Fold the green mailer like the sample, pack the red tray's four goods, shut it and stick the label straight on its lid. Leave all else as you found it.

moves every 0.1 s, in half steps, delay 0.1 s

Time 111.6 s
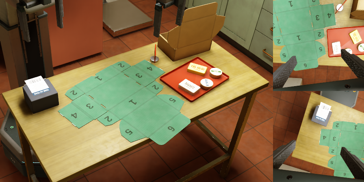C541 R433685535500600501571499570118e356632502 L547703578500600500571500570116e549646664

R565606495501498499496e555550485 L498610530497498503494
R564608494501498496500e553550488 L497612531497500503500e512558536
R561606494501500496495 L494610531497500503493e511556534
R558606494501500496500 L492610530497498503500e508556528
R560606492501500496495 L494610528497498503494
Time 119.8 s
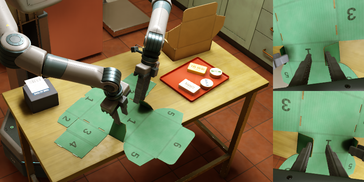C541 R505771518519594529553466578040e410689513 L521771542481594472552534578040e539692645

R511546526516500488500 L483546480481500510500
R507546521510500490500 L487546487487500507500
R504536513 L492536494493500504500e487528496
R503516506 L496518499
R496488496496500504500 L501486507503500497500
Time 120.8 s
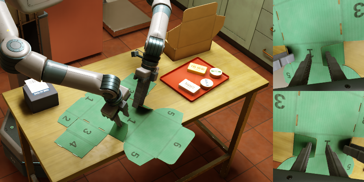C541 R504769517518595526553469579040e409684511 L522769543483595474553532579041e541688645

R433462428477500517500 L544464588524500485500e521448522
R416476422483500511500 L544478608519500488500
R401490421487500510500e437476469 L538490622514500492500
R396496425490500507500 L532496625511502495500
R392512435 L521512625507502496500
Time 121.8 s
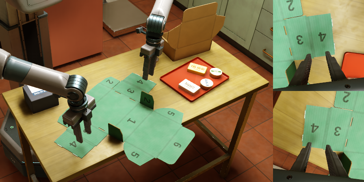C541 R464771489506599509555489582040e377680500 L532771591494599491556511582040e551683681

R429566488 L485566570e498526552
R463564497 L488564537
R496546513 L484546501
R514524526 L483522480
R518504530 L481504474
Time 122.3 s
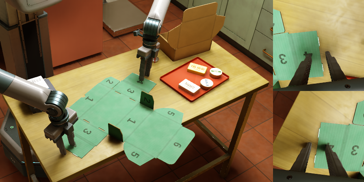C541 R453784488507599510556487582041e371685500 L529784601493599490556512582041e550688686

R518504530 L482502476
R511498520 L489496483
R508490514e508494500 L492488489
R507470513e503482497 L494468491
R510450516 L492448489
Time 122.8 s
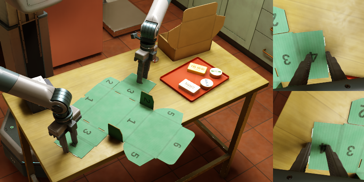C541 R455784491506599509556489582042e372684500 L527784598494599491556511582042e550688683

R514438523 L485438481
R518438530 L479440476
R522446537 L474444467
R526452541 L471452461
R530460549 L467458454
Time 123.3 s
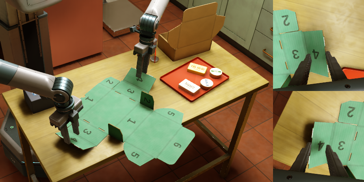C541 R458772495507599510556488582040e373678499 L524771594494599490556511582041e551683679

R526464541 L472464460
R519474531 L478476474
R507488516 L490488490
R492504491 L505504511e501498507
R481516474 L519516529e502502523
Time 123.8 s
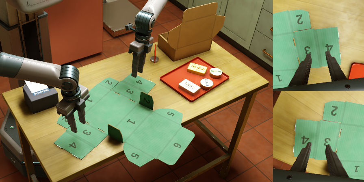C541 R462766502507599510555487582040e375676499 L520766587493599490556512582040e551682674

R472522463 L525522540e504504538
R469518463 L525518546e504504541
R465490470 L516490546
R462462478 L506464544
R472458488 L498460530
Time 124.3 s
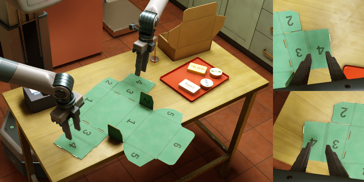C541 R456769494507599511555487582040e368676498 L525769596493599490556513582040e552681684

L497476517
hold
hold
hold
hold
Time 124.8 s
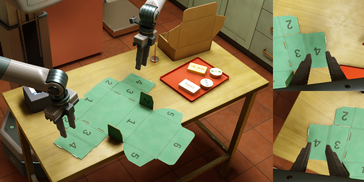C541 R453765493507599511555487582040e367675498 L525765599493599490556512582040e552679686

hold
R497496506 L497498503
L499498504
hold
hold
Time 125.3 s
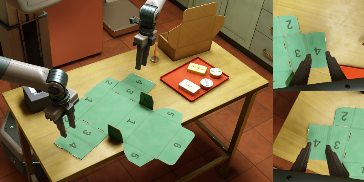C541 R453765494507599511555487582040e366675498 L525764599493599490556512582040e552679686

hold
R496528484 L508530509500498500500
R495558466500498500500 L518560516
R494580456 L522582520
R496580459500498500500e528540509 L520580517500498500500
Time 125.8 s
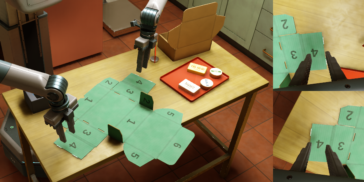C541 R453773489507599511555487583040e368679499 L527773601493599490555512582040e551683688

R496572476 L511570509
R499558493 L501556501
R508536514 L490534487
R514516526 L482516476e496510465
R518504530 L479504473
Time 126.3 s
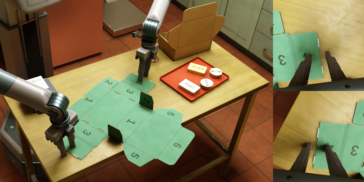C541 R453784487507599510555488583041e372685500 L527784600493599490555512583041e550689685

R515504527 L483502477
R512498519 L489496483
R508488514 L493486490
R507470513 L494468491
R510450516 L492448489496500501500
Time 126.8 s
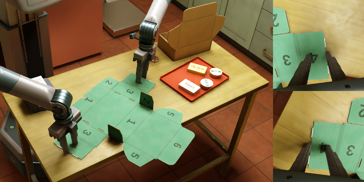C541 R455783489506599509555489583042e373684500 L526783598494599491555511583042e550688682

R512438524 L485438481
R517438531 L479440476
R522446537 L475444469
R525452543 L471450461
R530460549 L468458456
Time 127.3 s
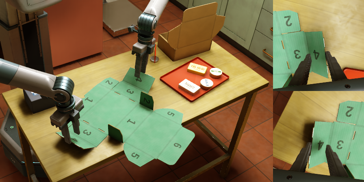C541 R458770494506599509555489583041e373678499 L523770593494599491555511583041e551683678

R530468549 L468468456e496486453
R521478536 L478480469
R510488519 L489490486
R493504496 L504504510
R481514477 L517514529
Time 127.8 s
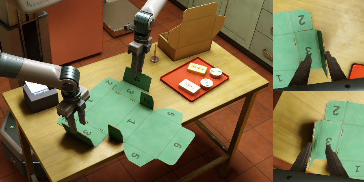C541 R462767500507599510554488583041e375676499 L519767587493599490555512583041e551681673

R474522464 L523522541
R471516461 L523518544
R467490468 L515490544
R464464480 L505464543
R470460490e476476495 L500460531
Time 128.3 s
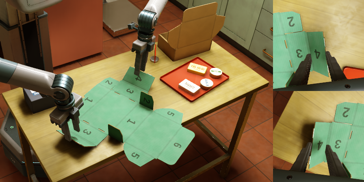C541 R456767492507599511554487583040e369677499 L523767596493599489555513583040e552681683

hold
hold
L500498500
hold
hold
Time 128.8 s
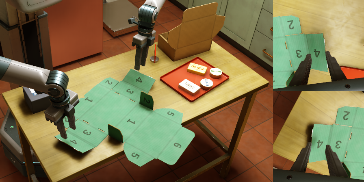C541 R454765492507599511554487583040e367674498 L523765598493599490555512583040e552680685

hold
R480506542499500501500 L453508504501500499500
R459516581497500503500 L409518504
R445526612 L375526507503500497500e491530442
R442530615496500501500 L371528508503500497500e487532432
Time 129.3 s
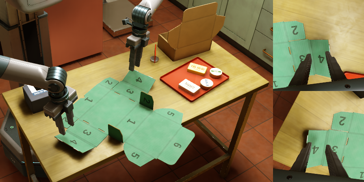C541 R449767503506599509555489583040e362675498 L511767599494599490555511583040e551683680

R455548608 L381546501504500499500
R470566593499500501500 L403566491
R488580565 L435582488
R501578541e528538506 L463580485500500500500
R508552528e531530506 L482554484
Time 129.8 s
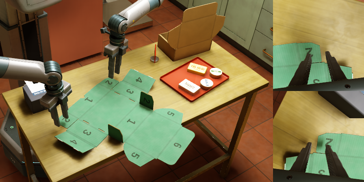C541 R443781521505600508555491583040e362682499 L492781597495600493555509583040e546694667

R512524524e525514503 L486524483
R510504521e518506502 L489504486
R507502516e516506502 L489500489
R505496511 L493496493
R504488510 L497486494
